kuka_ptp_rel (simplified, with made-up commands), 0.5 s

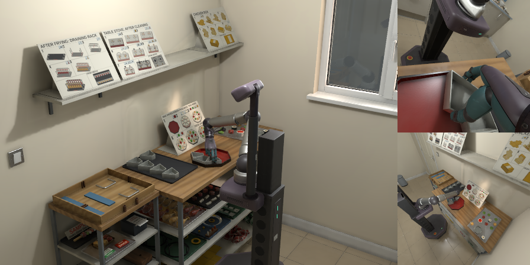R joints 67 57 63 83 -25 97 -134, 419 -191 44, 0 0 -100, -67 74 0, 75, tips 15 2 124, 24 91 125, 6 92 125, -10 42 56, -22 42 51. Torso joints 608. Base. Camera -1193 2254 1406, 54 -76 -37, -82 -58 0

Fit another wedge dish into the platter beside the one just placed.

PTP_REL {A1 0.00, A2 0.10, A3 -0.11, A4 0.71, A5 -0.05, A6 -0.74, A7 0.22}
GRIP(60.6)
